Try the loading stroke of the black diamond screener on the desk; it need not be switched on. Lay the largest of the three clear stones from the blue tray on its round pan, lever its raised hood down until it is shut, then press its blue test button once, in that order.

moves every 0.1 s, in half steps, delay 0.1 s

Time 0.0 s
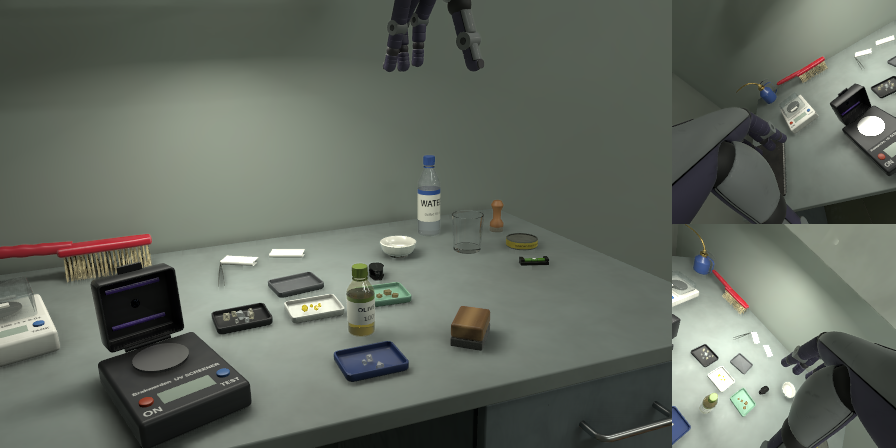C516 R524503421499600500444500583106t516488636i528615637m506616638r482616634 L423526347500600501555501416106t517512636i528385637m505384638r482384634

hold
Rm500498500
Rm500480500r501490502
Rm500458495r504459498
Rm500436476r506431479
Rm500441461r505431459
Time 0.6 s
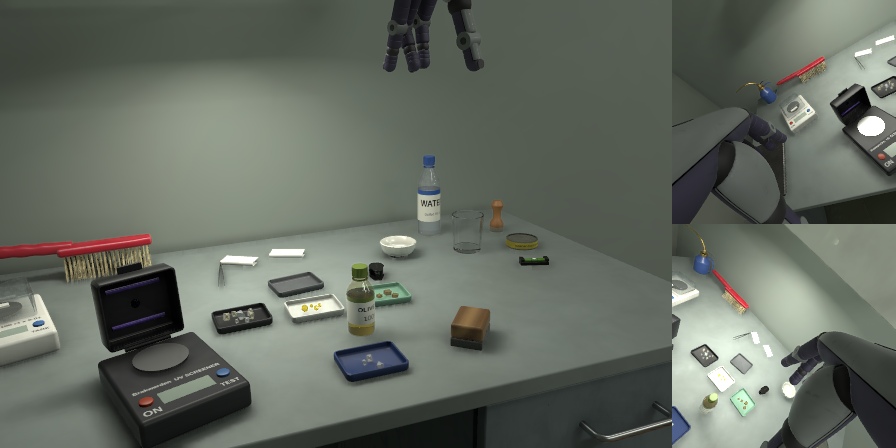C516 R524503421499600500444500583090t516488636i528615637m505574633r486576632 L423526347500600501555501416106t517512636i528385637m506384638r482384634

Rr503458464
Rr501482473
Rm500496494r500494486
Ri500499500r500497492
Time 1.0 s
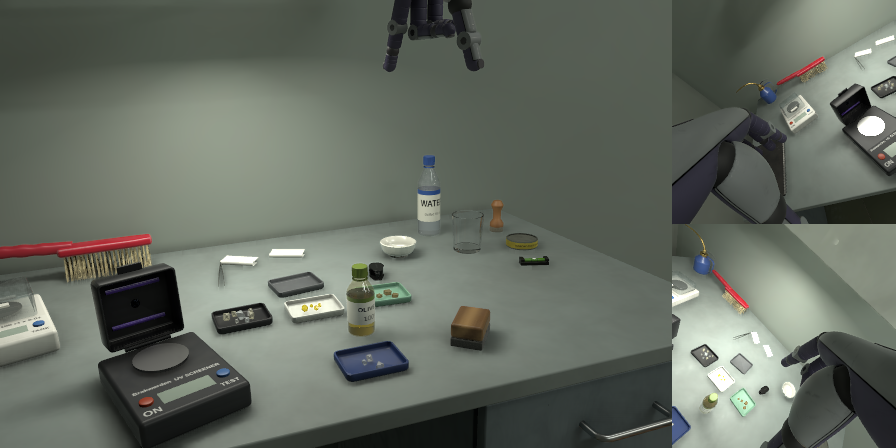C516 R524503421499600500444500583072t517488636i528615637m506537599r489532592 L423526347500600501555501416106t517512636i528385637m505384638r482384634

R498508499500496500500t500506501i499494501
R496520495500492500500t500511501i499488501
R493538487500482500500t500512501i499486501
R489558479500472500500t500512500i499489500
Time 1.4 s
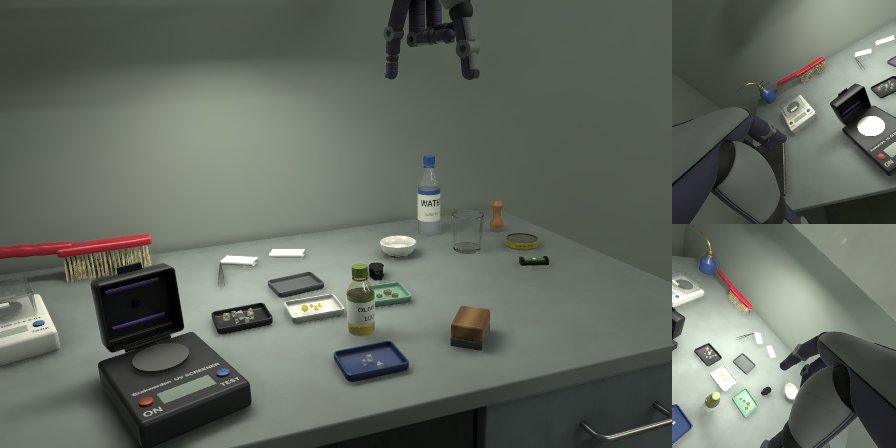C516 R523508420499600500439500579056t517498637i527603639m505536599r489531588 L423526347500600501555501416106t517512636i528385637m506384638r482384634

R487570477498468499500t500511500i499490500
R486576476498466499500t500512500i499490500
R485578473500464500500t500512500i499490500
R485576473500464500500t500511500i499490500
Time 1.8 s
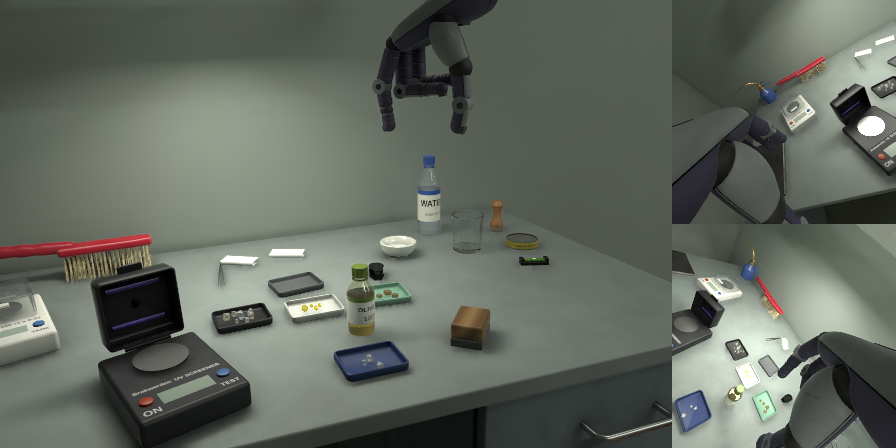C516 R521522415500600500423500564038t517510637i526592639m505536599r489531588 L423526347500600501555501416106t517512636i528385637m505384638r482384634

R485576473498462499500t500510500i499489500
R484576475498462499500t500509500i499488500
R484578475500464500500t500509500i499487500
R487576475500464500500t500509500i499486500
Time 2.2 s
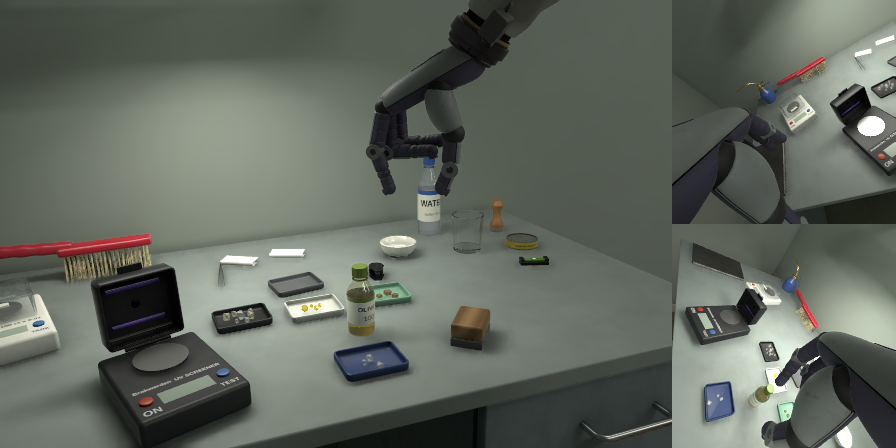C516 R517538410501600500408501540019t517522637i525579639m505536599r489531588 L423526347500600501555501416106t517512636i528385637m506384638r482384634

R485576473498464499500t500510500i499493500
R485576473498462499500t500510500i500494500
R485578473501462498500t500507498i499490497m500499498r500499498
R485578473500464500500t500501500i500497500m500501500r500499500
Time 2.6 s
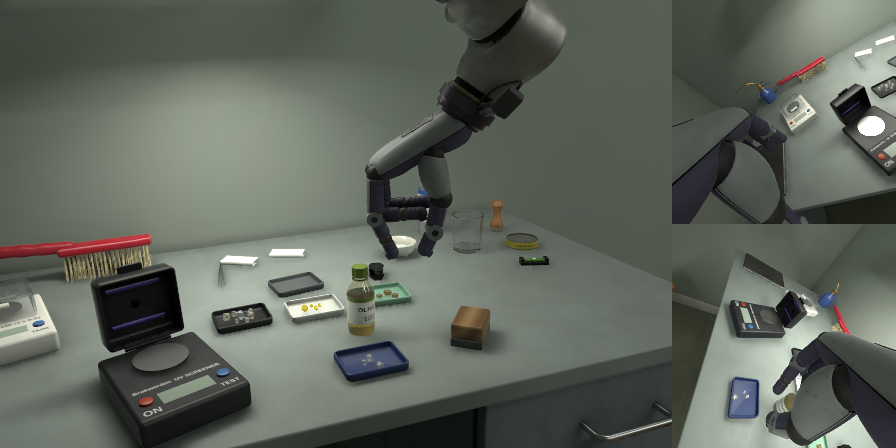C516 R514555404502600500401502514002t517533637i524568639m506536599r489531588 L423526347500600501555501416106t517512636i528385637m506384638r482384634

R485582473500468500500t500501499i500498499m500501500
R485584473500474500500t500509498i499493497m500499498r500500498
R487574475500482500500t500501500i500502500m500500501r500501500
R492552484t500501500i500499500m500499500
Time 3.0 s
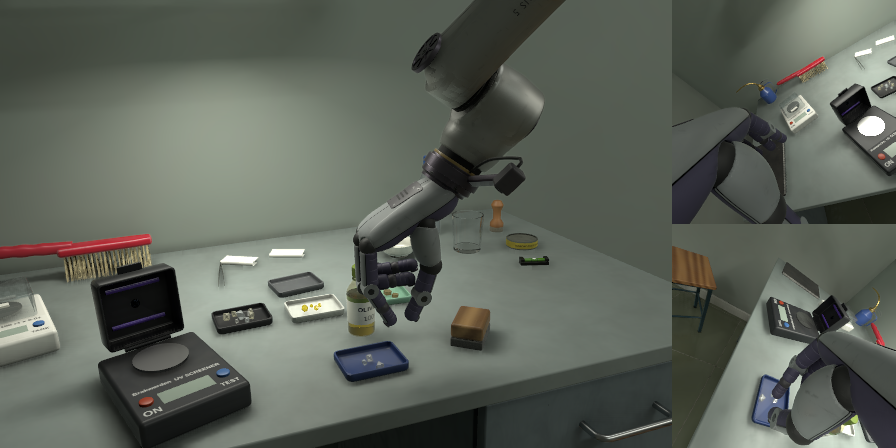C516 R511573398502600501400502492000t517538635i523560636m505536597r489530587 L423526347500600501555501416106t517512636i528385637m506384638r482384634

R496528492500498500500i500502501m500498495r500499496
Rt500503499i500497499m500498495
R500502500t499499501i500504501m500501501r500500501
Rr500501504
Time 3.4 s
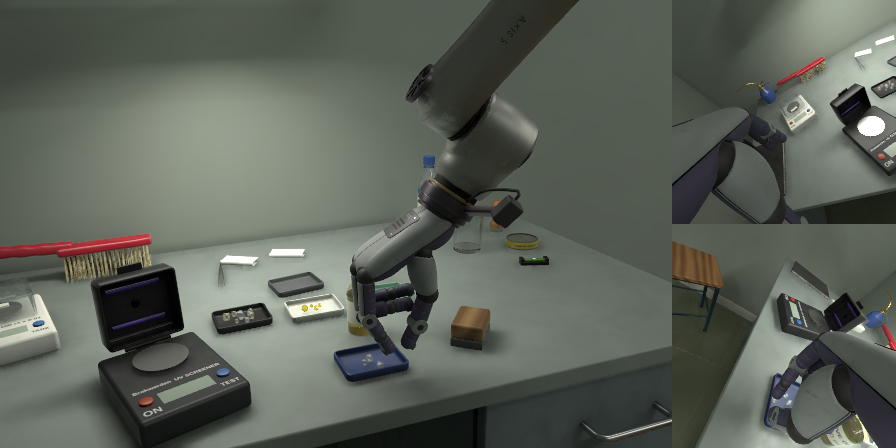C516 R510578397502600501401502490000t517538636i523561637m505535594r489530584 L423526347500600501555501416106t517512636i528385637m505384638r482384634

hold
R493502502
R482508507t500501500m500500501
R477514507
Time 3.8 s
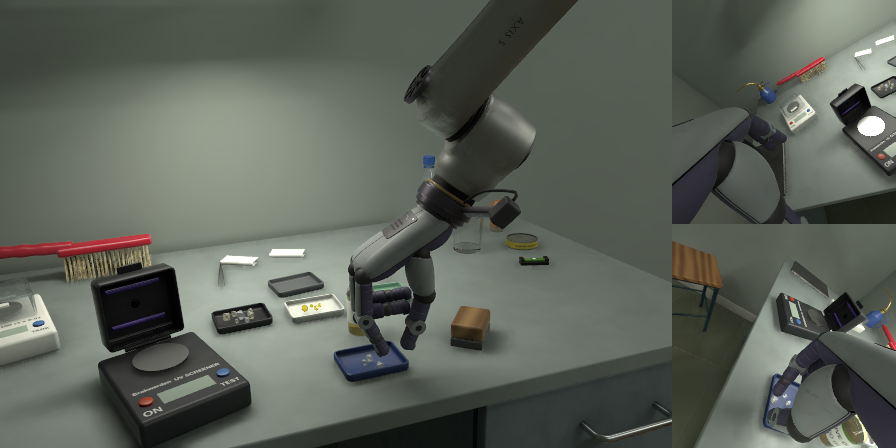C516 R508579397502600501401502490000t516536637i524566638m506537598r489531588 L423526347500600501555501416106t517512636i528385637m506384638r482384634

R477514507
R484514505
R493516502
R499516502
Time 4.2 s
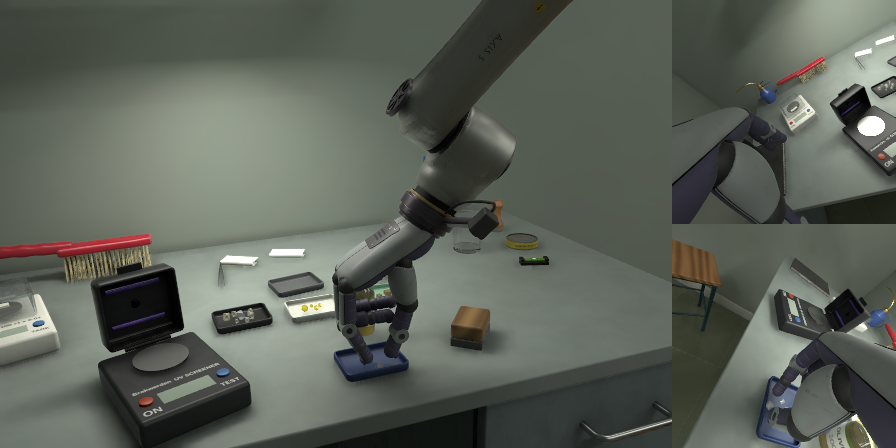C516 R505582398502600501401502490000t517536637i524566638m505537598r489531588 L423526347500600501555501416106t517512636i528385637m505384638r482384634

R500516500
R500510500
hold
hold
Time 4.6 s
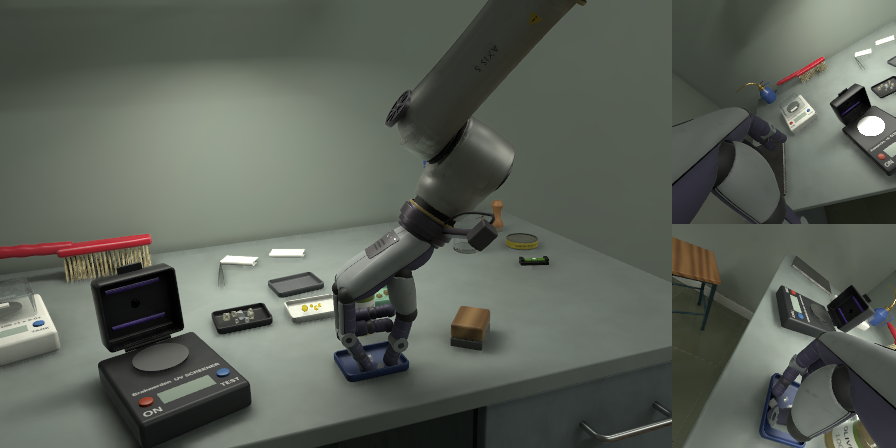C516 R505585398502600501401502490000t517536637i524566638m506537598r489531588 L423526347500600501555501416106t517512636i528385637m506384638r482384634

Rt500504500i500497500
Rt500506500i500496500
Ri500495500
Rt500507499i500495500
R500502500t500507499i500495500
Rt499507499i499495500
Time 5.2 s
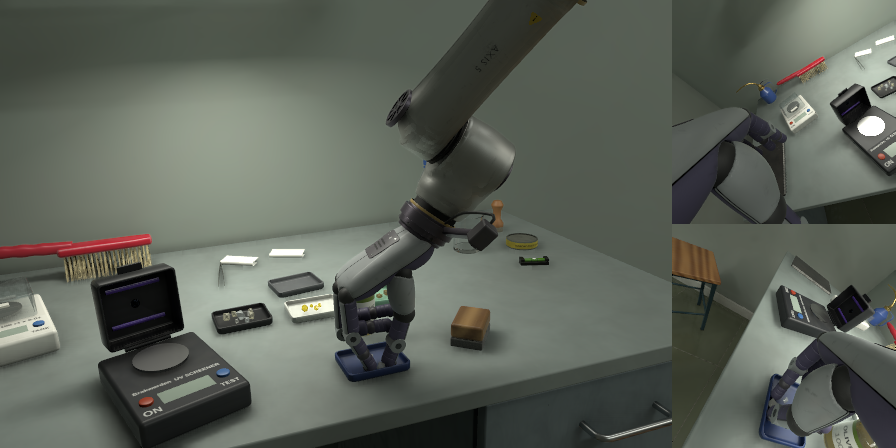C516 R505585399502600501401502490000t517539638i523561638m506537599r489531588 L423526347500600501555501416106t517512636i528385637m505384638r482384634

Rt499503499i500499499
Rt499503499i500498499m500498498r500499498
Rm500498496r500499497
Rt499504498r500499497
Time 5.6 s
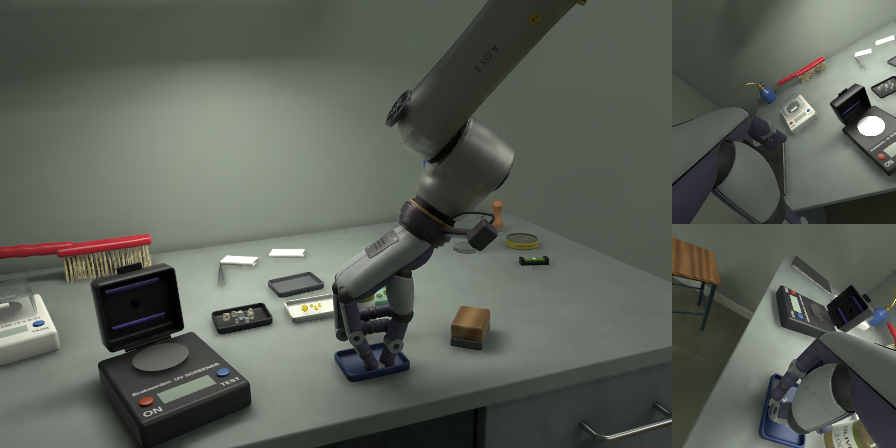C516 R505585399502600501401502490000t517541638i523559638m506537599r489531588 L423526347500600501555501416106t517512636i528385637m506384638r482384634

Rt499504499m500498496r500500497
hold
hold
R502484501500498500500t499503499
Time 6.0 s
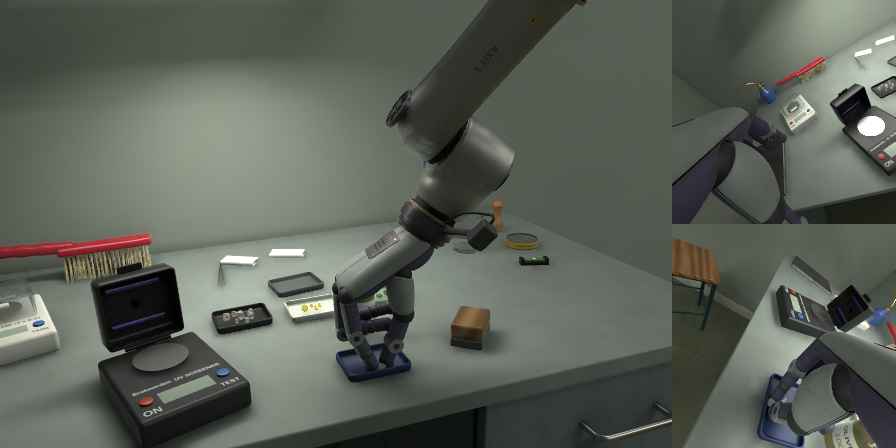C516 R505585399502600501401502490000t517541637i523558638m505537597r489530584 L423526347500600501555501416106t517512636i528385637m505384638r482384634

R502470501499494502500t500501500i500499500m500500499
R505466504499482504500t500496500i501505500m500500501r500500502
R508476506499470507500t499491500i501511500m500500502r500500503
R511482509498466509500t499486499i502516500r500501504
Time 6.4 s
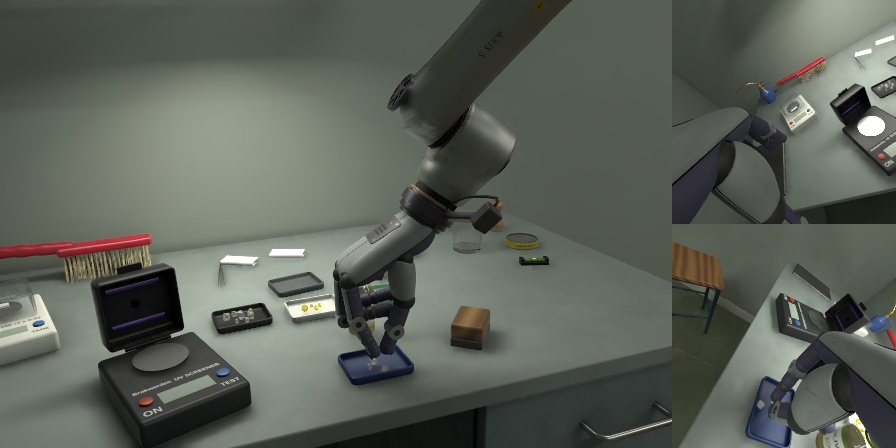C516 R505579399500600501402500480000t518540637i523560638m506537597r489530585 L423526347500600501555501416106t517512636i528385637m506384638r482384634

R511488509495464509500t498486500i501515500
R511492506495462509500t499491500
R511494506497462508500
R509494507498464509500
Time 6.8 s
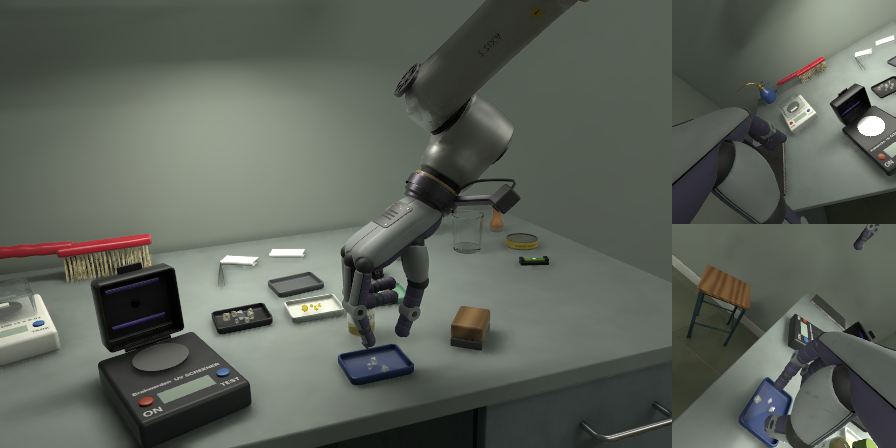C516 R507576400493600498411493454014t516526637i525576638m505536598r489531588 L423526347500600501555501416106t517512636i528385637m506384638r482384634

R511496509498464509500
R511496509495464509500
R509496507497464508500
R511500506497464508500
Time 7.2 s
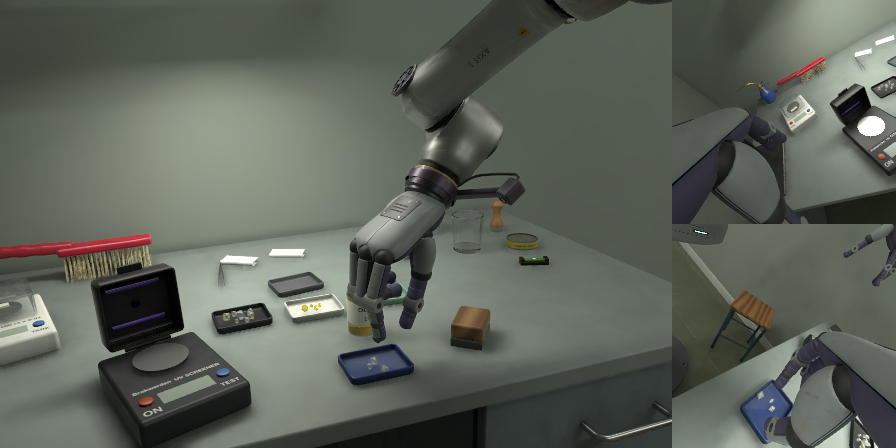C516 R509575402488599494426487434015t516525637i525577638m506536598r489531588 L423526347500600501555501416106t517512636i528385637m506384638r482384634

R511504506497466508500
R508510506498474506500
R503512502499484504500
R502508501499492502500
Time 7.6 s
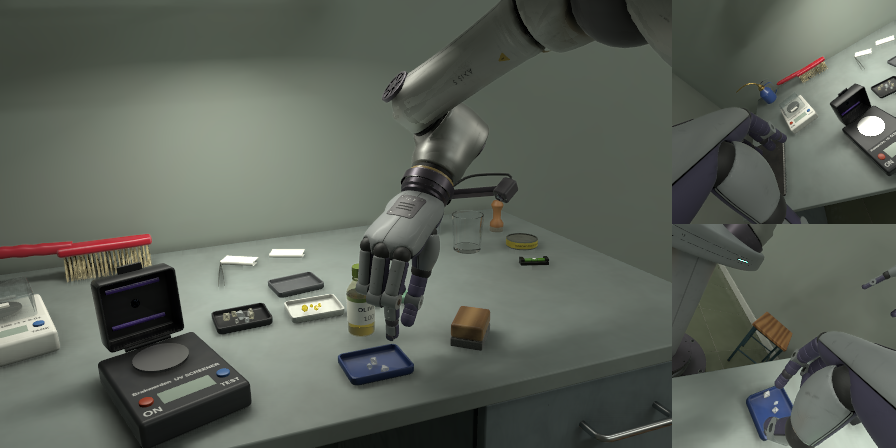C516 R511576403484598489446482418015t516525637i525577638m505536598r489531588 L423526347500600501555501416106t517512636i528385637m506384638r482384634

hold
hold
hold
R489504491500496500500
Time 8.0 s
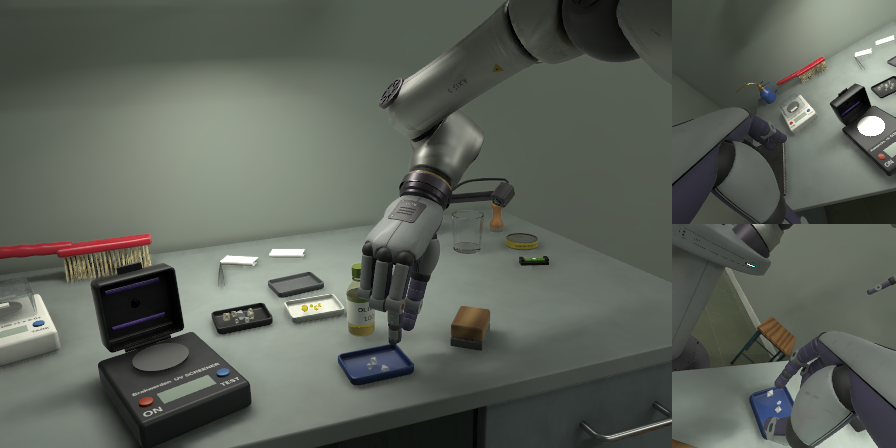C516 R511577403484598488448481417015t516525637i525577638m505536598r489531588 L423526347500600501555501416106t517512636i528385637m506384638r482384634

R478510483502490501500
R475514480502488501500
R478514483501490498500
R487516490
